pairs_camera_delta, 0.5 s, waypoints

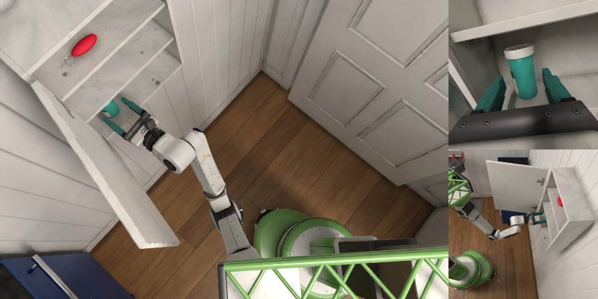R -310 -109 1047, -80 -58 15, 60 -78 20, 68. Camera 2309, 0 -25 -97

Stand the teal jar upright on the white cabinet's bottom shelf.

position x=+70 y=+49 z=-19 rotation rx=-0.1 ry=+0.1 rz=-0.1
